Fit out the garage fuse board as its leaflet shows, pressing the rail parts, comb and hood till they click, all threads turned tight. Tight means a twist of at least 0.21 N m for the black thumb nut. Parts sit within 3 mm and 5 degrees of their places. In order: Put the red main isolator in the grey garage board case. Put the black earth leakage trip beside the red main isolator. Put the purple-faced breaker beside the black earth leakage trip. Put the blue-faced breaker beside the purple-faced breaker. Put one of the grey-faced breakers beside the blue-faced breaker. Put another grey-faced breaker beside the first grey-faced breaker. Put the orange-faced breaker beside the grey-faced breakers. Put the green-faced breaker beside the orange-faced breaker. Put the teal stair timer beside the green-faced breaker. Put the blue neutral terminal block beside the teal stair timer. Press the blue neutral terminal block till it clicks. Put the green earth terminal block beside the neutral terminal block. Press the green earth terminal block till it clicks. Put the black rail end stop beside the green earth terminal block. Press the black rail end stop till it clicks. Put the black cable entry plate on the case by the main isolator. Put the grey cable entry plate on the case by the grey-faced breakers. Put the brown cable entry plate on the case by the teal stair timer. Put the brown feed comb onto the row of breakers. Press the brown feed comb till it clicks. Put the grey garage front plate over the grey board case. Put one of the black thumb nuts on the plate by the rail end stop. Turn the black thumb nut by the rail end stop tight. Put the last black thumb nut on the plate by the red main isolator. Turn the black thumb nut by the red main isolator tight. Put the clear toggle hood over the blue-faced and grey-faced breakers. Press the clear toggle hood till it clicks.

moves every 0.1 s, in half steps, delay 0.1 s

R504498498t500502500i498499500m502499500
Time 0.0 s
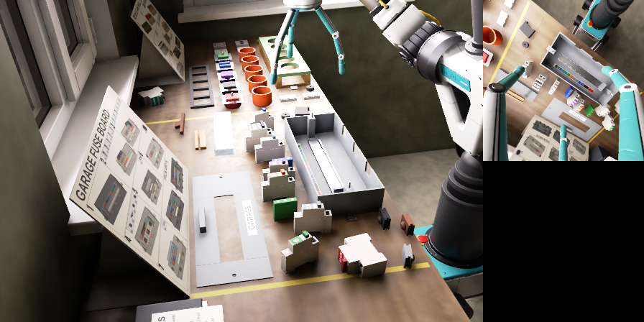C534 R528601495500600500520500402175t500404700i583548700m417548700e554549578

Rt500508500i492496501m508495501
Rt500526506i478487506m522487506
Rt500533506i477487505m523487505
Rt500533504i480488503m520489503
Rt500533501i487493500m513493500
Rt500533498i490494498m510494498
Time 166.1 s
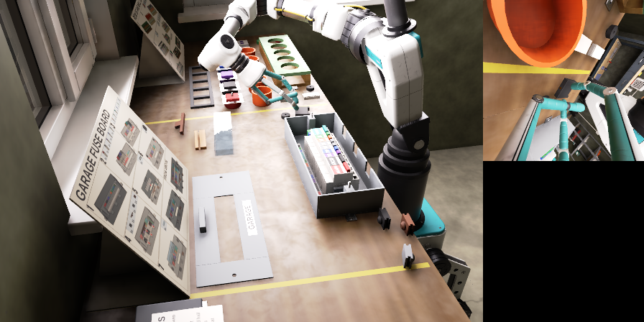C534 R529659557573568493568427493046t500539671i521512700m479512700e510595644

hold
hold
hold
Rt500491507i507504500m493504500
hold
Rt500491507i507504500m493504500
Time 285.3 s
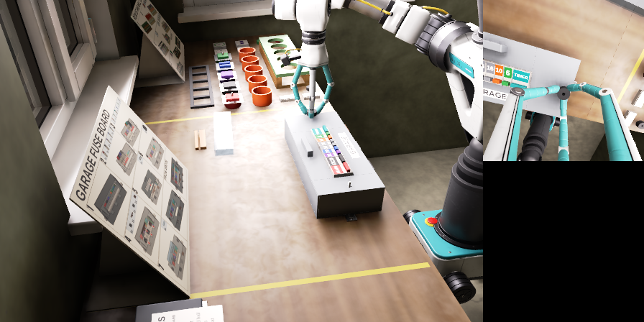C534 R539644519500600500524500597020t500485698i514507698m484509699e558576605

R503496501500640500500t500516494i475493490m523485489
R503496501500640500500t500515495i476493491m522485490
R502496499500638500500e514472498
R504496498500638500500i477492491m523486490
R504496498501638502500
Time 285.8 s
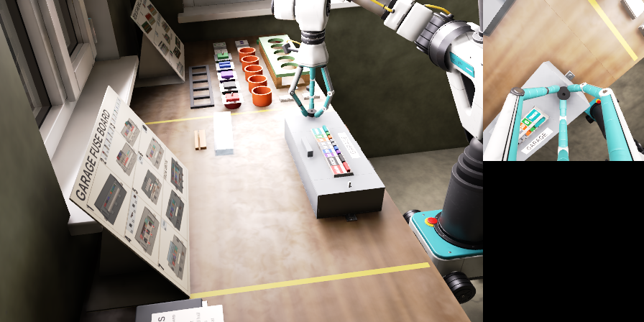C534 R539644520501600500597499525020t500485698i513508699m483508699e561570605

R504496498501640502500e516470497
R504496498500640500500m524486490
R504496498500640500500t500517494i475490490m525485489e519466493
R503496496500640500500t500515495i477491491m524486490
R503496496500640500500t500518494i473490489m527484488
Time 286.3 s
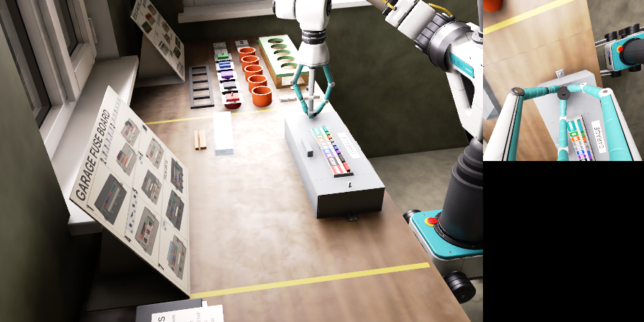C534 R539644520500600500560499420020t500485698i514508699m484509699e566560604

R501496497500632500500t500521492i470488487m530482486e522464490
R501496497500592500500t500523491i467486485m533480484
Ri467486484
Ri466487484
hold
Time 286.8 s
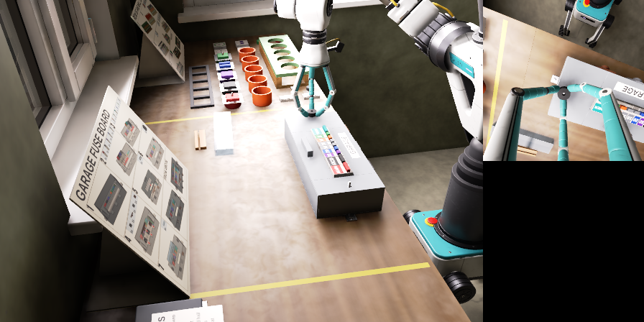C534 R539644520500600500492500400020t500485698i514507699m484509699e570555602

hold
R499496498500496500500t500512496i482493493m517490493
R499496498500490500500t500501500i500500501m501500500
R499496498500476500500t500499500i501500500m499500500
R501496497501456502500t500499500i501501500m499501500
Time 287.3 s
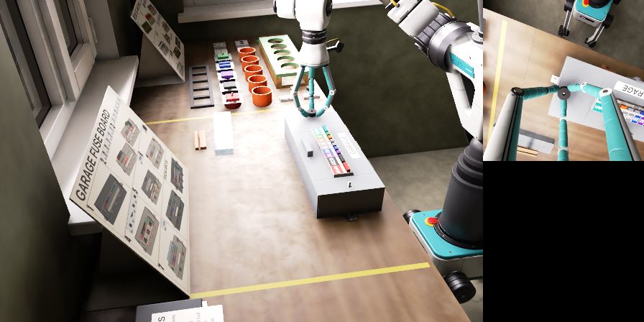C534 R539644520501600499496499400024t500483699i516508700m483509699e569555602

R501498497501420502500t500499499i501501499m499501500
R502498499500390500500t500498499i501501499m498502500
R500498500500370500500i502501500
R500498500500364500500i501500500e478540510
R499498498500362500500i502501500
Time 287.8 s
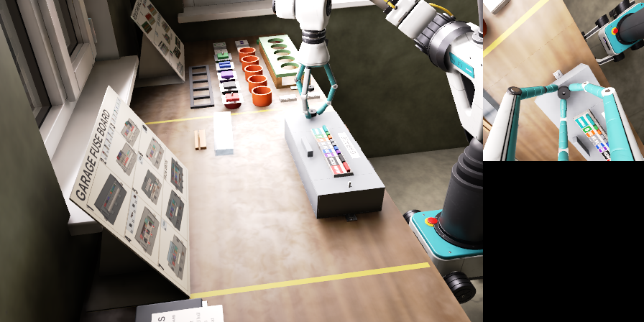C534 R539644520500600500562499421029t500480698i518510699m481511699e566561604

R501498497500360500500t500498501m499500500
R501498497500360500500t500497501i502501500m499501500e480538505
R501498497501362502500t500497501
R503498496501362502500t500498501i501501501
R503498496501362502500e484532503
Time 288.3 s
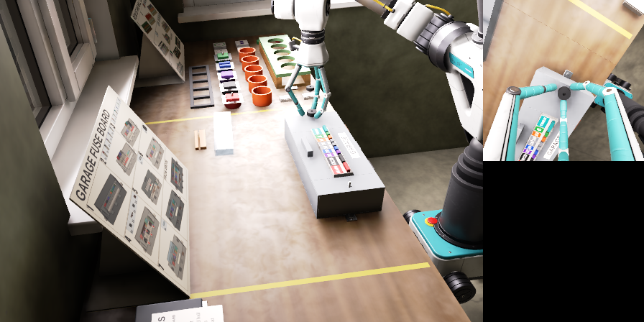C534 R539644519500600500599500516033t500477699i520511699m480512699e562569605

R503498496500360500500
R503498496500360500500
R503498496500362500500e486534502
R501498497500362500500
R504496498500362500500e490526503
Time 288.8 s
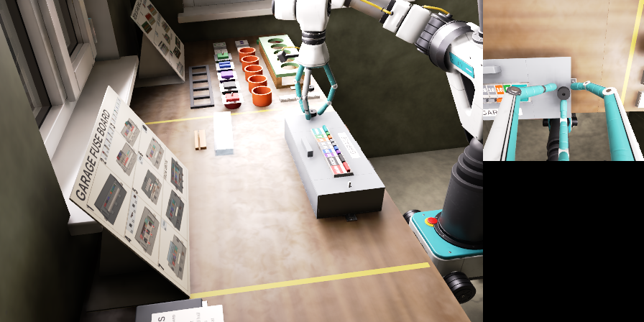C534 R538644519500600500533500594035t500476699i521512700m480512699e558576605

R505498497500360500500
R504498498500362500500
R504498498500362500500e490530503
R504498498500362500500
R504498498500360500500e493526503
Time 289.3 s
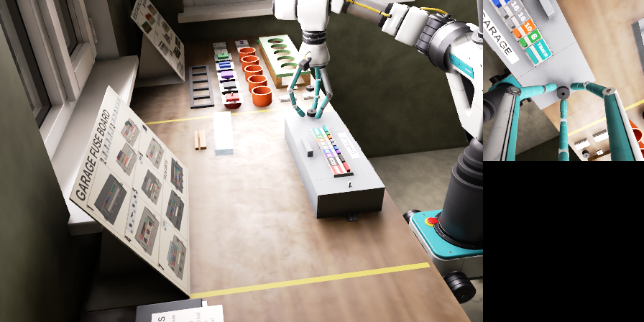C534 R539644519500600500433500574035t500476699i521512700m480512699e556581605

R504498498500360500500
R504498500500360500500
R504498500500362500500e495522503
R503498501500362500500
R502496499500362500500
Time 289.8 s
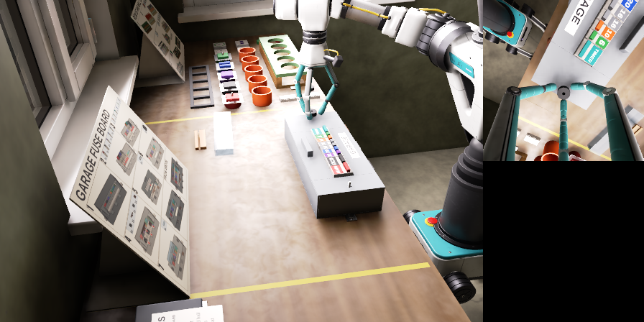C534 R539644519500600500406500466035t500476699i521512700m480512699e554587605

R502498499500368500500
R502500499500408500500
hold
R504498498501486502500
hold
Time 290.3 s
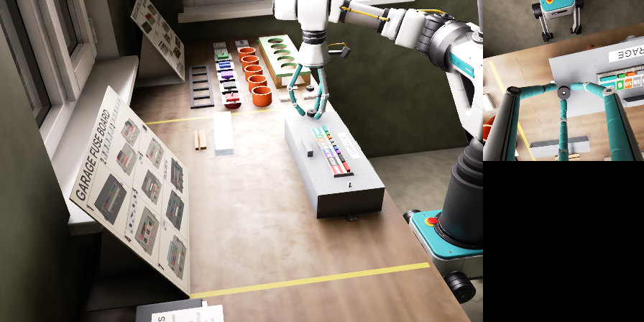C534 R539644520500600499443500418035t500476699i521512700m480512699e553591605

hold
R501496497500504500500t500503500i497498499m502499500
R501496497500510500500t500505500i495497499m503498500e503496505
R502498499500524500500t500505500i495497500m503498500e504492503
R504498498500540500500t500505500i496498500m503498500
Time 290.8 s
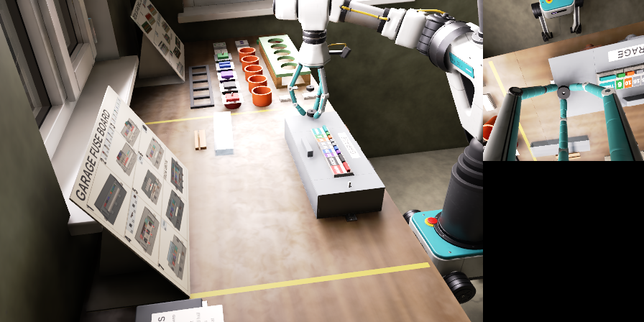C534 R539644519500600500440500420028t500480699i517510699m482511699e553590605

R504498498500574500500t500504500i496498500m503498500
R503498496500606500500t500499500i500501500m503498501
R500498496500630500500t500505498i494497498m505497498e506484504
R501498497500638500500t500515494i480491492m518489492
R501498497500640500500t500525491i469483486m528482486
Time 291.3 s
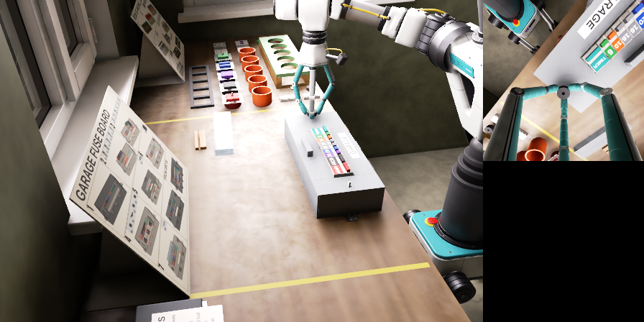C534 R539644519500600500403500477023t500482699i516508699m485510699e554588605

R501496497500638500500t500520493i476487490m522485490e508478503
R501496497500638500500i477486490m520484491
R501496497501640502500
R501496497500640500500e510476502
R501496497500640500500
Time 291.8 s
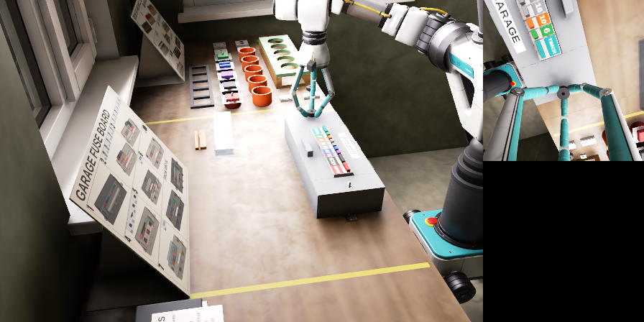C534 R539644519500600500434500575021t500484699i514508699m486510699e556582605

R501496497500640500500
R499496498501640502500m520484491
R499496498501640502500e511478504
R499496498501640502500t500521492i475483488m524481488
R500496500500640500500t500524491i472481486m527479486e512474503
